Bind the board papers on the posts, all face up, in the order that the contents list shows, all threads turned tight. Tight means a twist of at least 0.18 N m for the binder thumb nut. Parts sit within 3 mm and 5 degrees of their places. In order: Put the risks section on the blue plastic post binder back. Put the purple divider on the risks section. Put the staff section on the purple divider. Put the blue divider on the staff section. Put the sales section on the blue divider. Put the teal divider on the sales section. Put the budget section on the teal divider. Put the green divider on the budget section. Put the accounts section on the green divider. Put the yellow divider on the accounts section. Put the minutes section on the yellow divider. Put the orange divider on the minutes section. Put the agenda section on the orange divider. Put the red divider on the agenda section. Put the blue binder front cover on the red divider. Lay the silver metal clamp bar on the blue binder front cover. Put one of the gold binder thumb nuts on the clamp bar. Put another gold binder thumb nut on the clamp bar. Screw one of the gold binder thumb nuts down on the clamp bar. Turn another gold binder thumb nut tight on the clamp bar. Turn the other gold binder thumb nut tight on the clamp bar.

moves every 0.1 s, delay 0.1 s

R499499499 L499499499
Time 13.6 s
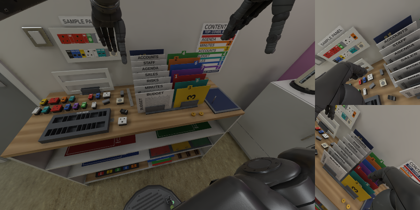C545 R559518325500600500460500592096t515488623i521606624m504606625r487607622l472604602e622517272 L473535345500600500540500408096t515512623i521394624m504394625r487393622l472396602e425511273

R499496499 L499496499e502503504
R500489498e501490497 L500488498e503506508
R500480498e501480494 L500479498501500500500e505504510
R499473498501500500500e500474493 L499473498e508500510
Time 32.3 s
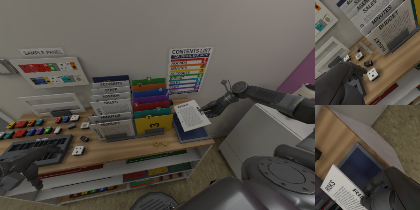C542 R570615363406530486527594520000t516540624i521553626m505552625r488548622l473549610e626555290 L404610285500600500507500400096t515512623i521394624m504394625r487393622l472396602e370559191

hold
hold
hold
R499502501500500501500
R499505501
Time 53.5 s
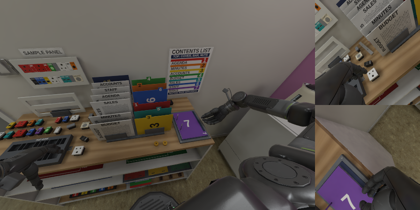C542 R579629364407534487530592525014t515533624i521561626m504562625r488561621l472563609e625557292 L404610285500600500507500400096t515512623i521394624m504394625r487393622l472396602e370559191

R456457505512490492500
R446456506514488490500
R440454507515486489500
R439454507515486488500
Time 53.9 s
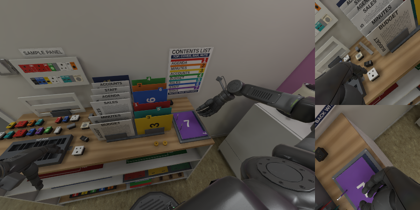C542 R565613366413546481535584542013t515533624i521561626m504561625r488561621l472563609e625555291 L404610286500600500507500400096t515512623i521394624m504394625r487393622l472396602e370559191

R438454507516486488500
R439456507516486488500
R438458506516486489500e466507544
R437460506516486489500e460502546
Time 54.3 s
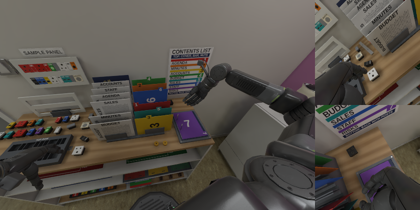C542 R541596368427564477538566565013t515533624i521561626m504561625r488561621l472563609e618560303 L404610286500600500507500400096t515512623i521394624m504394625r487393622l472396602e370559191

R436462506516486488500
R435468505516485487500
R435473505517485488500
R435481505517485488500
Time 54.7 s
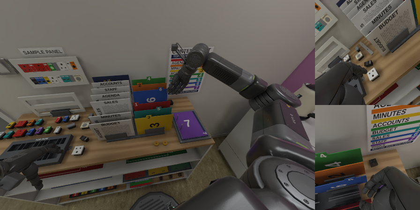C542 R517581371444580481532543585013t515533624i521561626m504561625r488561621l472563609e600559322 L405610285500600500507500400096t515512623i521394624m504394625r487393622l472396602e370559191

R434486505517485488500e441487528
R433491504517485487500
R435492504518485488500
R434494503518485488500
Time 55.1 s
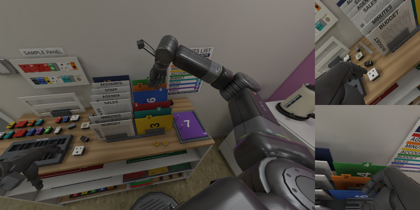C542 R491576374462592491518517597013t515533624i521561626m504561625r488561621l472563609e577555334 L405610286500600500507500400096t515512623i521394624m504394625r487393622l472396602e370559191

R434494504518485488500
R435494504517485487500e439484502
R436495504517485487500e440484497
R438495503517485488500e442487493
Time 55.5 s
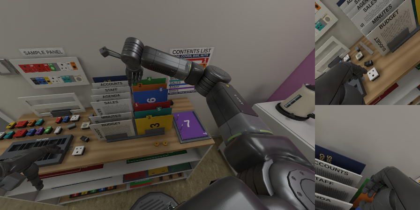C542 R465574376480598508497492600013t515533624i521561626m504561625r488561621l472563609e551550338 L405610285500600500507500400096t515512623i521394624m504394625r487393622l472396602e371559191

R442497503516486489500e445492489
R453502503513488491500e457495489
R466507503510491494500
R483512502506495497500
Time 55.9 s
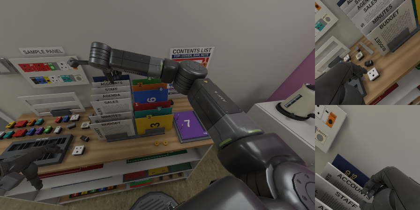C542 R442572378494596526476473593013t515533624i521561626m504561625r488561621l472563609e530545334 L405610286500600500507500400096t515512623i521394624m504394625r487393622l472396602e371559191

R495510501
R501505501
hold
hold
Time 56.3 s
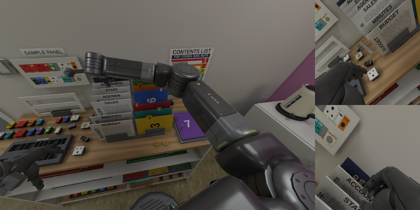C542 R437576379495595531471469591013t515533624i521561626m504561625r488561621l472563609e526547333 L405611286500600500507500400096t515512623i521394624m504394625r487393622l472396602e371559191

hold
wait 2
R503498500
R504498499
R504498499
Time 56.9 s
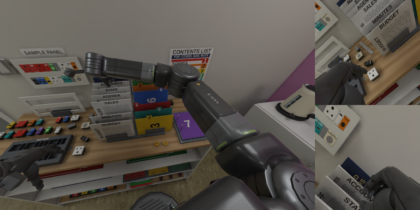C542 R437576379495595530471469591013t515533624i521561626m504561625r488561621l472563609e526547333 L405611286500600500507500400096t515512623i521394624m504394625r487393622l472396602e371559191

hold
hold
hold
R501501499
R501505499
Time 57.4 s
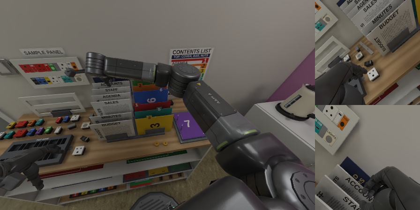C542 R438576379495595530471469591013t515533624i521561626m504561625r488561621l472563609e527547333 L405611286500600500507500400096t515512623i521394624m504394625r487393622l472396602e371559191

R501511499
R502515500
R502518500
R502517499t500502500i500496500m500497500r500498500l500498500
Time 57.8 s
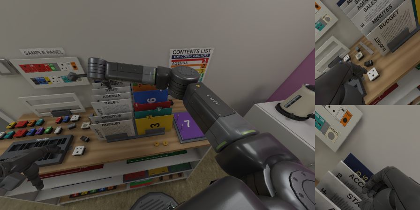C542 R438581379495595530471469591013t515533624i521561626m504561625r488561621l472563609e527549334 L405611286500600500507500400096t515512623i521394624m504394625r487393622l472396602e371559191

R502512499t500504500i500494500m500495500r500496500l500495500
R502507499t500504500i500494500m500495500r500496500
Rt500504500i500493499m500495500r500496500l500495500
R501500500t500504500m500495500r500496500l500495500
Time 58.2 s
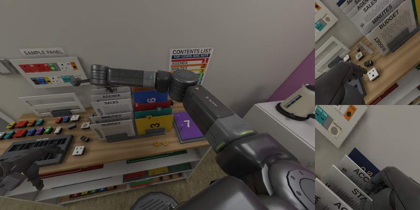C542 R438586379495595530471469591004t515536624i521555626m504556625r488557621l472559609e527553334 L405611286500600500507500400096t515512623i521394624m504394625r487393622l472396602e371559191

Rt500499500i500498499m500497500r500495500l500495500
Rt501514495i499492497m500498498r500493500l501494500
Rt503528487i498484493m501495496
Rt505537479i498478489m501492494
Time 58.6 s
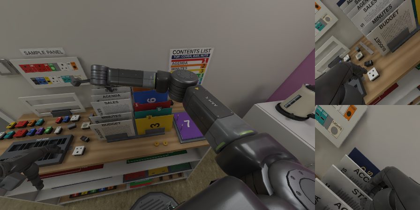C542 R438586379495595530471469591000t515538624i522554626m504553625r487551622l472552609e527553334 L405611286500600500507500400096t515512623i521394624m504394625r487393622l472396602e371559191

R502499499t505535480i498478489r501493497
Rt505534481i498477488m500491495
Rr502492496
R501497500
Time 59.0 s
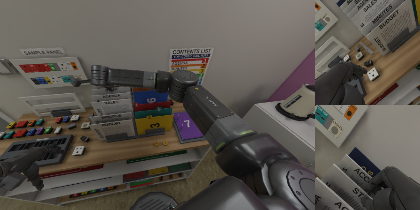C542 R438586379495595530471470591000t516540623i521554626m504553624r487550622l473550609e527553334 L405611286500600500507500400096t515512623i521394624m504394625r487393622l472396602e371559191

R501495500m501491496
R501489499498500500500
R502483499496500499500
R501474500493500499500
